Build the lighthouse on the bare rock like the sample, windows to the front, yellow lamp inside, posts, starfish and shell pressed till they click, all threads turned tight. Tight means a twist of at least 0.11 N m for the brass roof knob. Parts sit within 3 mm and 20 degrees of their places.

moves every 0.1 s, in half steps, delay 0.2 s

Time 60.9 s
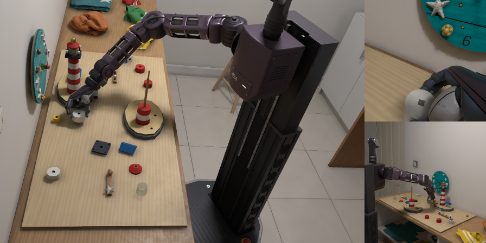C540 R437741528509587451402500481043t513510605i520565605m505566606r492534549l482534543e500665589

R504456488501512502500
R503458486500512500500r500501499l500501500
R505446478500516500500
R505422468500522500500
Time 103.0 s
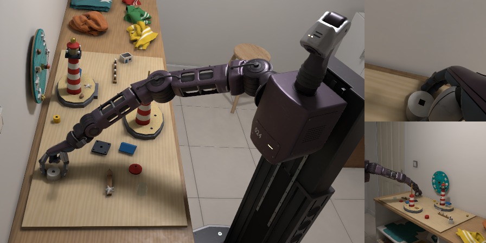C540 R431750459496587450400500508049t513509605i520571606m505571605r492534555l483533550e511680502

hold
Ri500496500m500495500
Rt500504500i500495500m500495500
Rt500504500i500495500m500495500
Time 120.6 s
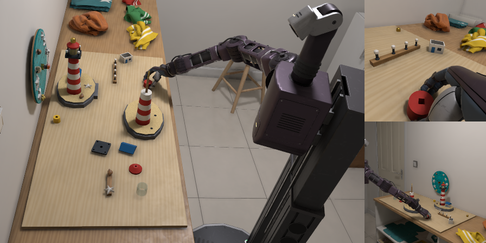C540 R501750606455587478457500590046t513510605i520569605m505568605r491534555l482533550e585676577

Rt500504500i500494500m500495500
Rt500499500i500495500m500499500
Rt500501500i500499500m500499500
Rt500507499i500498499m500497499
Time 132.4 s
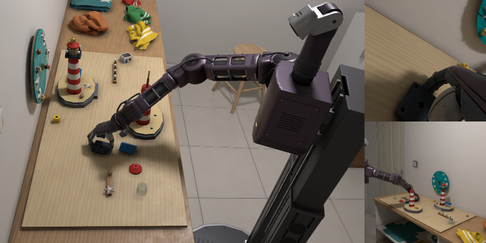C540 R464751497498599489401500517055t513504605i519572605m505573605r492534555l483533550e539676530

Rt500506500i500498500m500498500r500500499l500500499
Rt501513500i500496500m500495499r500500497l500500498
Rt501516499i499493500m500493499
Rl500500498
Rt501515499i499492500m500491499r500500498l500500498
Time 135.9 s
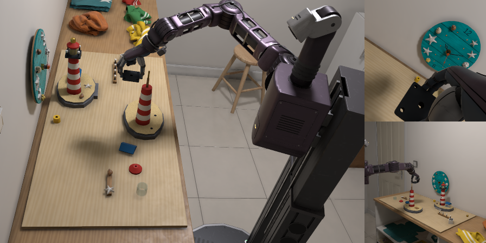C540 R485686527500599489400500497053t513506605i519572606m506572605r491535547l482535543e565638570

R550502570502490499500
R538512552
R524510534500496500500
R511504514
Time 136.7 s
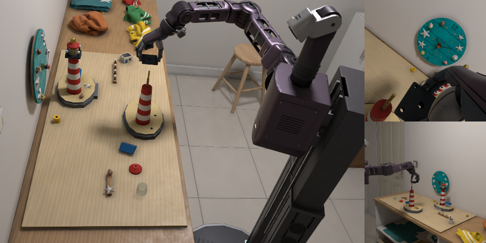C540 R498682547501599489401500488053t513506605i519572606m506572605r491535547l482535543e583641580

R502500484500496500500e499492498
R503500472500490500500
R504502455500484500500t499515499i500492500m499492499r500501500
R505506445499480498500
R505514456499484498500
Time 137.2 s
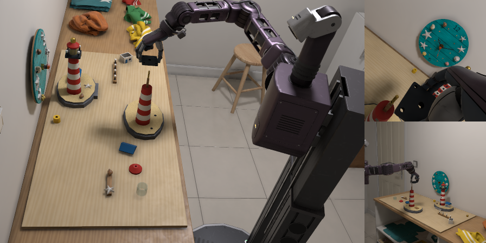C540 R498682544501599489401500486053t513506605i519572606m506572605r491535547l482535543e582640579

R504522473
R502532489498496501500
R501538494
R502542499
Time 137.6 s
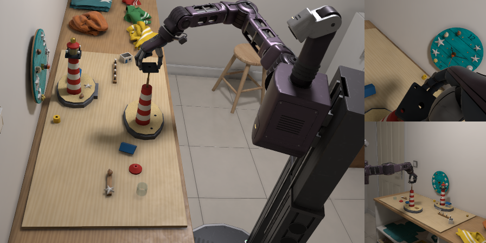C540 R499686536503599489403500476053t512506605i520572606m505572605r491536547l482535543e579642578

R502544499t502515499
R501550497
R502554496
R501546497e494512499
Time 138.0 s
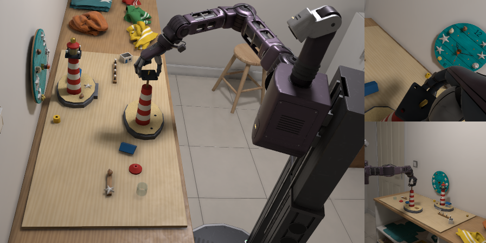C540 R499694536503599488403500475053t513506605i520572606m505572605r491536547l482535543e579646579

R501532497t500511499i500494499m500494499
R501516497t500504500i500498500m500498500
R503506498t500499500i500501500m500501500
Rt500497500i500504500m500503500
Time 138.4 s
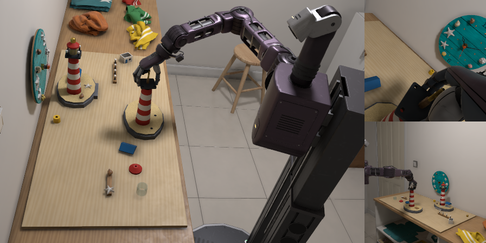C540 R499702536503599488403500475053t513506605i520571606m505572605r491536547l482535543e578647578

Rt500495500i500505500m500505500
Rt500492500i500509500m500510500r500500501l500500501
Rt500494500i500506500m500507500r500498505l500498504
Rr500499504l500499503
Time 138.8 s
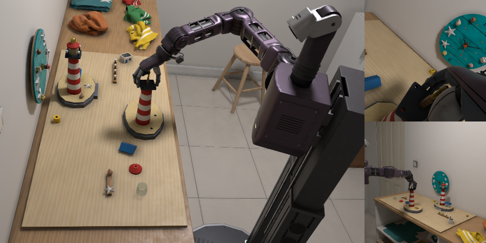C540 R499703536503599489403500475062t513502605i520576606m505576606r491536547l482535543e578648579

Rl501498503
Rr500500502l501499503
hold
Rr500500502
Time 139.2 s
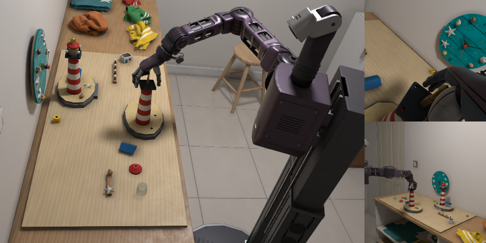C540 R499703536503599489403500475072t513497605i520581606m505582605r492535553l482532548e578648579

Rr500500502l500500501
Rl500500501
R498494501
R497486507r500499501
R496472517500502500500
R495460529500504500500
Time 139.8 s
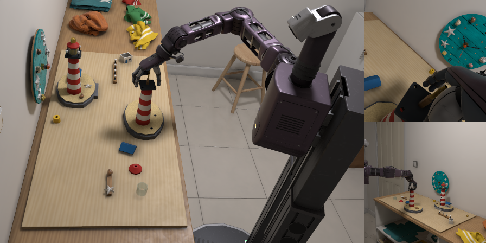C540 R499702537503599488403500475072t513497605i520581606m505582605r492534555l482532550e578647579

R495466544500510500500
R497486554497518499500
R502512563494528499500t500511500i500489500m500489500
R506534568494534499500
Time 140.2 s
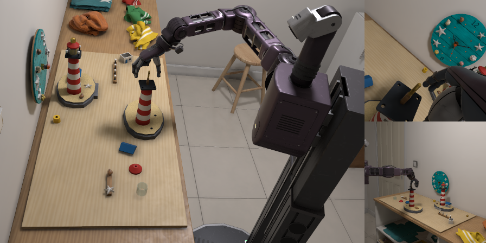C540 R498696545502599487402500481072t513497605i520581606m505582605r492534555l482532550e581646580

R505544571496536500500t500510500i500490500m500489500
R505548571496538500500t500508500i500497500e522516508
R507546569494538502500t500503500i500496500m500495500e520510506
R507548569494538502500t500502500i500496500
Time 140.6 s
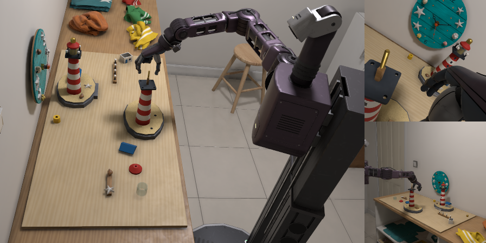C540 R498703557500599484400500502050t513508605i520570606m505570606r492534555l482532550e585649581

R506544568494536502500i500499500
R507542562496534500500t500507499i500498499m500496499r500500499l500501499
R505534552496528500500t500502499m500498499r500501500l500501500
R504524536498520501500t500507499i500495499m500496499r500500499l500500499
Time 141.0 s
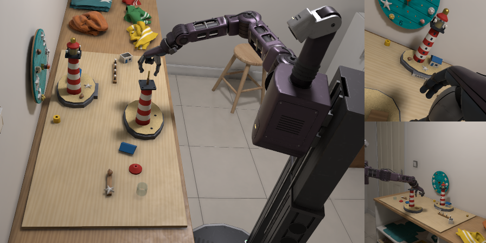C540 R499713573494598479404500530041t513512605i520567605m505566605r492534555l482533550e589652582

R502512518498512501500t500498500i500500501m500502500r500500501l500500501
R502504506i500501501
hold
hold
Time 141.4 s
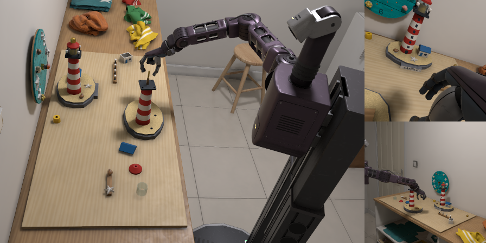C540 R500717578491597478408500539038t513514604i520565606m505565605r492534555l482533550e589654582

hold
hold
hold
R500498496
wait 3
B500499502
B499495508
B498489518
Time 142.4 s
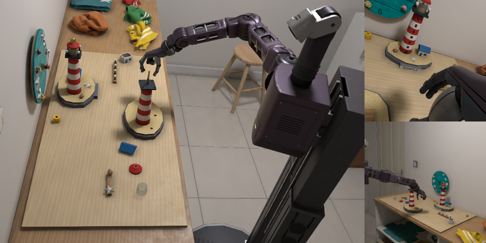C540 R499717578491597478408500539040t513513604i520565606m505566605r492534556l482533550e589654582

B497482528
B497476537
B496471545
B496467552
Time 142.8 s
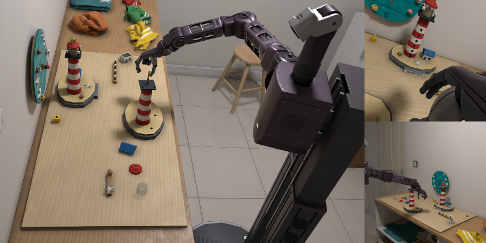C540 R494716575493597478405500531040t513513604i520565606m505566605r492534556l482533550e582654587

B495462560
B495458566
B495455571
B495452575
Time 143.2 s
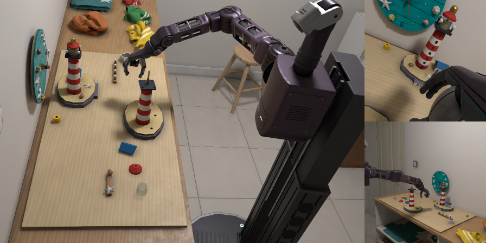C540 R481717567497597477401500514040t513513604i520565606m505566605r492534556l482533550e567654594

B495449579
B495449580
B495448582
B495448582
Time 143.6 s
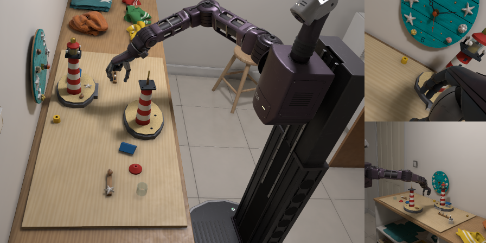C540 R467717554502597477400500491040t513513604i520565606m505566605r492534556l482533550e544654600

B495449581
B495451578
B495453574
B495455570
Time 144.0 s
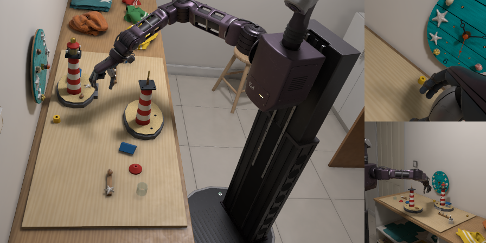C540 R456717537508597478406500467040t513513604i520565606m505566605r492534556l482533550e520654600

B495459564
B496464557
B496469550
B497473542
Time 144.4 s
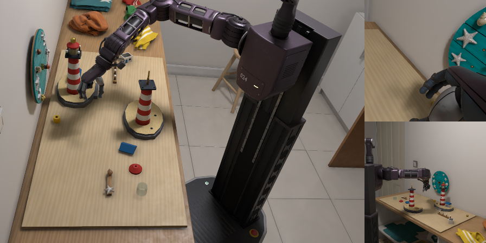C540 R451717523512597480413500451040t513513604i520565606m505566605r492534556l482533550e504654597

B497478534
B498484525
B498491515
B499496506
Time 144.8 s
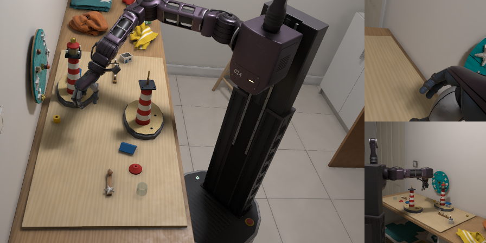C540 R448717512514597481420500440040t513513604i520565606m505566605r492534556l482533550e490654591

hold
hold
hold
hold
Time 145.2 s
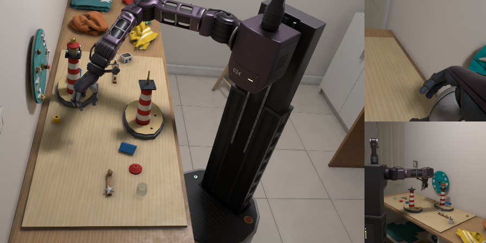C540 R449716511514597482420500440040t513513604i520565606m505566605r492534556l482533550e489654591

R496504505500504500500
R489510509499508498500
R474520519497518499500
R462530529496524498500
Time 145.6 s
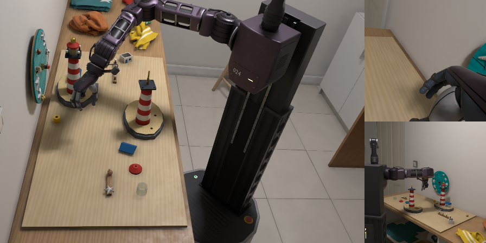C540 R447717512514597481419501442040t513513604i520565606m505566605r492534556l482533550e489654591

R450540537496532498500
R443544541494536499500
R442546542494538499500
R443546544494536499500
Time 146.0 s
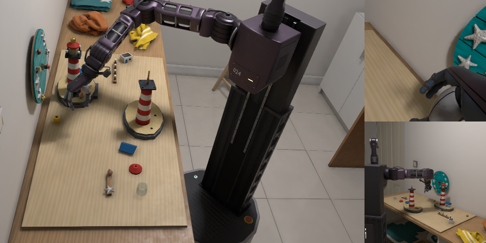C540 R439724517512596476410501456040t513513604i520565606m505566605r492534556l482533550e489656591

R442546542494536499500
R442546542493538500500
R445542540494536502500
R453538535496530500500e497524469
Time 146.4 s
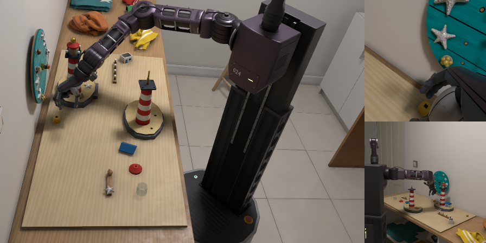C540 R425734527506595469402501483040t513513604i520565606m505566605r492534556l482533550e489663587

R467528526498522501500
R478516517498516501500
R491506508
hold
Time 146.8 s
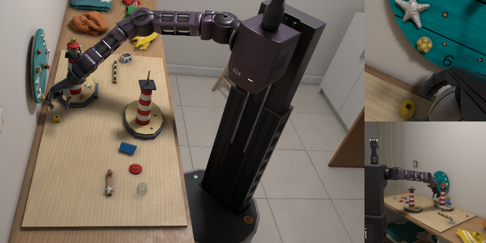C540 R418740532501594466400500499040t513513604i520565606m505566605r492534556l482533550e489667583

hold
hold
R503508491
R504518481
R504532473
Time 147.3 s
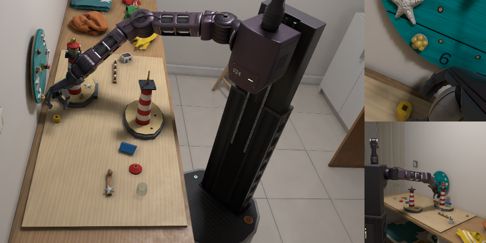C540 R417741533500594466400500500040t513513604i520565606m505566605r492534556l482533550e489667582

R504540473t500503500i500498499m500497500
R504538481t500505500i500497499m500498500r500500499
R505530492t500502500i500498500m500497500r500500499
R504516500t500504500i500498500m500499500
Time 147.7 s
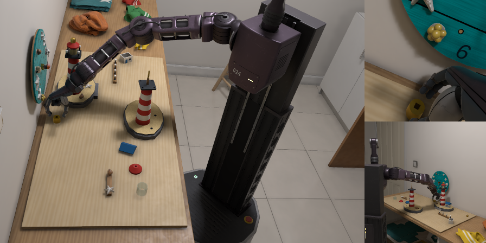C540 R417748527500594466400500500036t513515604i520563605m505564605r492534556l482533550e489673575

R503504501498502501500t500499500i500501500m500501500r500500501
Rt500499500i500501500m500500501r500500501
Rt500504500i500496500m500496500
Rt500504500i500496500
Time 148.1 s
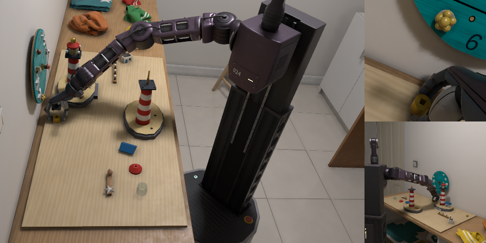C540 R417751527500594466400500501034t513517604i520563605m505564605r492534555l482533550e489675573

Rt500504500i500496500m500495500
Rt500504500i500496500m500495500
Ri500496500
Rt500504500i500496500m500495500
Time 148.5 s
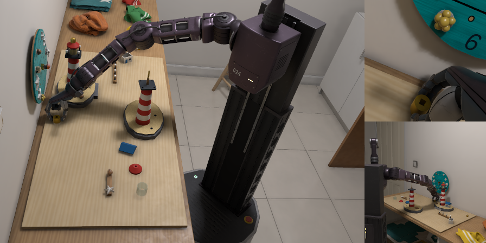C540 R417751527500594465400500501026t513520604i520559605m505559605r492534556l482533550e489675573

Rt500499500i500498500m501500500
Rt500504499m500499499r500500499
Rt501510497i499497499m500497498r500500498l501500498
Rt501513497i499496499m500495498r500500497
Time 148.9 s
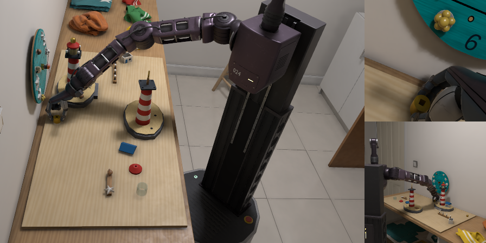C540 R417751527500594465400500501023t513520605i520556605m505556605r492534556l482533550e489675573

hold
Ri500494498m500494498r500500498l500500498
Rr500500498
Rr500500498l500500498
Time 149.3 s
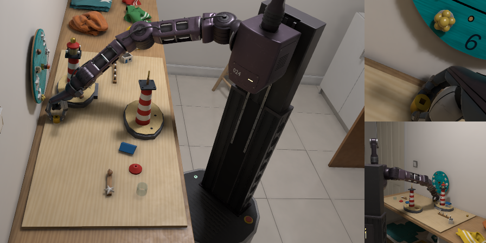C540 R417751527500594465400500501020t513523604i520556605m506556605r492534553l482533548e489675573

hold
Ri499495499r500500498l501501498
R504492500
R504482500
R506466498r500501498l500500498
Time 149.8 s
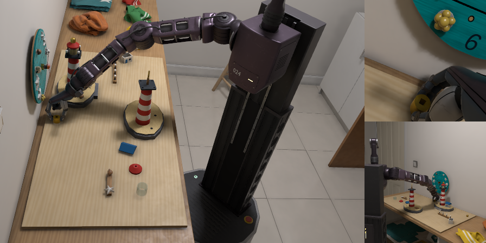C540 R417751527500594465400500501020t513523604i520556605m506556605r492534551l482534546e489675573

R509448496500498500500
R522432493500494500500
R539422487500490500500e495446551
R556418483500486500500r499501499l500501500
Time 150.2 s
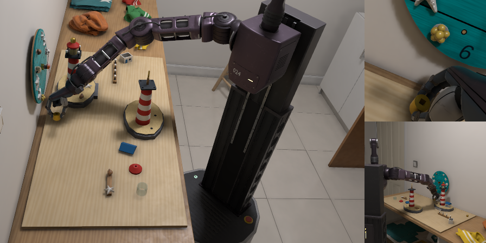C540 R418743527500594466400500500020t513523604i520556605m506555605r492534548l482534543e488669579

R565420479500484500500
R573422477500482500500
R574422474500482500500
R570426476499482498500
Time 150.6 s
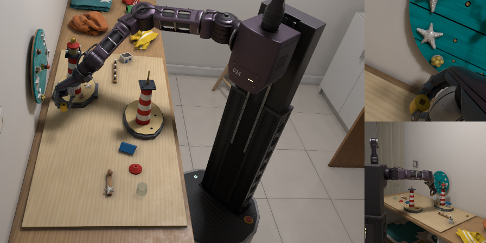C540 R427730524502594466400499493020t513523604i520556605m506555605r491535547l482535543e489661588

R562434479501484497500
R548448483501488497500
R533466488502492499500
R521480491
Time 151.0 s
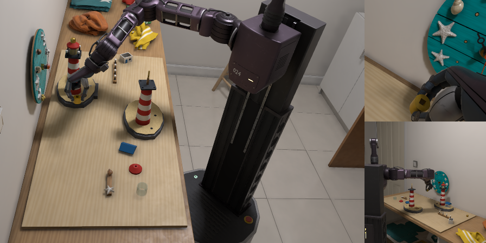C540 R441714519506594466402500481020t513523604i520556605m506555605r491535547l482535543e491655597

R511490495500498500500
hold
hold
hold
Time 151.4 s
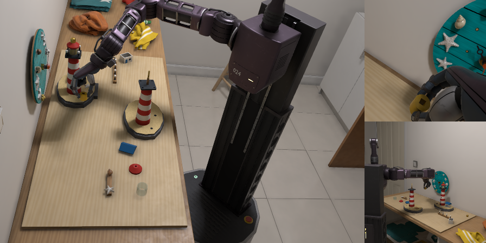C540 R444711518507594467402500478020t513523604i520556605m506555605r491535547l482535543e492654598

B498503496
B494512483
R504498500 B487524466
B482535451
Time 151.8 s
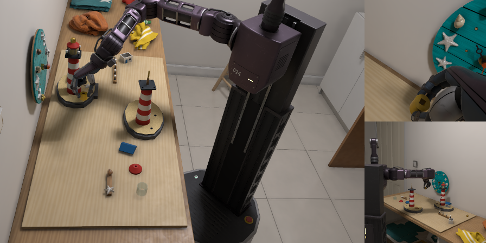C540 R445711521507594467402500480020t513523604i520556605m506555605r491535547l482535543e495654600

B478542440
B476547434
B476546435
B478543440
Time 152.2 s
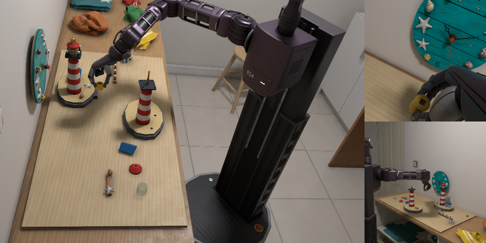C540 R458710539502594466400500494020t513523604i520556605m506555605r491535547l482535543e514654609

B483534451
B488523467
B494511484
Rt502511497m499496499r500501499
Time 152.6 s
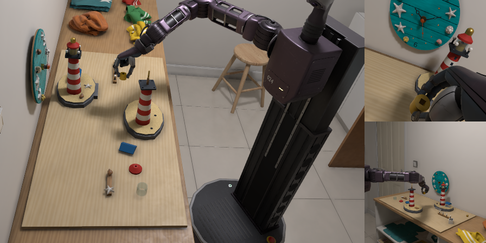C540 R477710558496594466401499512020t513523604i520556605m506555605r491535547l482535543e548654618

hold
hold
hold
hold
